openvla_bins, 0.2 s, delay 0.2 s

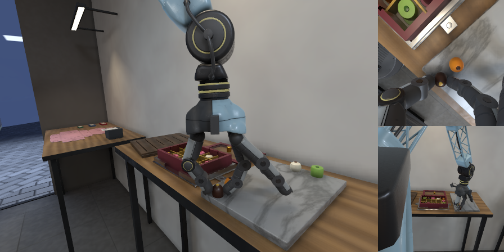R 60 120 387, 7 98 18, 99 -4 -16, 19, tips 0 -22 176, 30 117 164, 0 19 178, -30 120 161. Camera 232, -6 -98 -18

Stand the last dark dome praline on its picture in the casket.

126 113 129 128 128 128 5 128 128 128 128 128 128 128 128 128 128 126 129
